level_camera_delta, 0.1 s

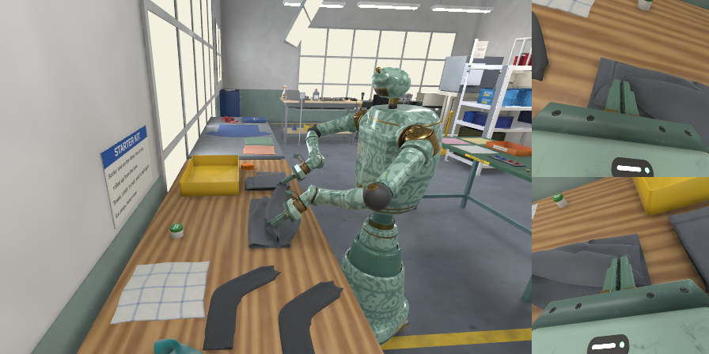R 109 584 1446, -82 57 -7, -8 1 100, 4. L 49 630 1083, -78 62 -6, -7 0 100, 4. Base. Camera 1518, 1 36 93, 100 -2 0

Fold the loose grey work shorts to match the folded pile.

R486480499500500500497 L495491500500500500498 B500500500
